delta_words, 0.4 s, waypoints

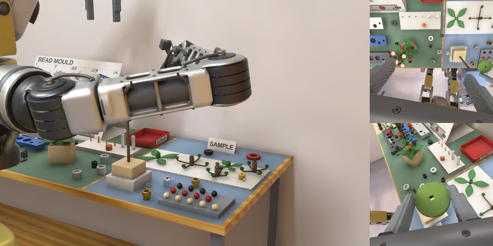R -99 286 1228, -53 61 58, 74 0 67, 54. L -237 85 1407, 0 100 0, 74 0 -67, 110. Base. Camera 527, 0 28 96, 100 0 0

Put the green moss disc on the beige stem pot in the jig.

R left 51 down 3 away 2 tipaway 0 close 6 L right 0 B500500500
